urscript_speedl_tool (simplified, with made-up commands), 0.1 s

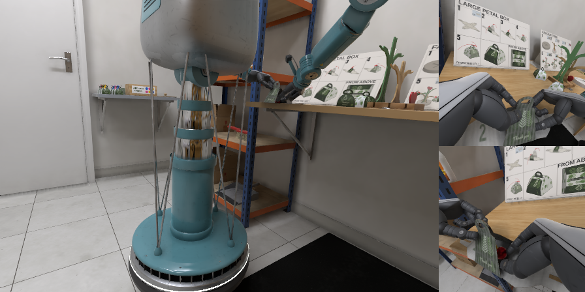R 270 -12 991, -56 58 59, 76 7 65, 5, tips 15 32 124, 16 61 125, 6 44 74. L 240 -61 1043, 40 56 -73, -88 0 -48, 1, tips 16 -39 122, 16 -65 124, 6 -44 67. Base. Camera 785, 1 21 98, 100 -5 0

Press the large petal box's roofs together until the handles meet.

right: speedl(in_tool([0.013, 0.004, 0.014, -0.41, 0.23, 0.13]), a=5)
right: rq_move(238)
right: set_thumb([0.000, 0.000, 0.000])
right: set_index([0.000, 0.000, 0.000])
right: set_middle([0.000, 0.000, 0.000])
left: speedl(in_tool([0.000, 0.000, 0.000, 0.00, 0.00, 0.00]), a=5)
left: rq_move(236)
left: set_thumb([-0.003, 0.102, 0.004])
left: set_index([-0.005, -0.076, 0.003])
left: set_middle([0.000, 0.000, 0.000])
set_base([0.000, 0.000, 0.00])
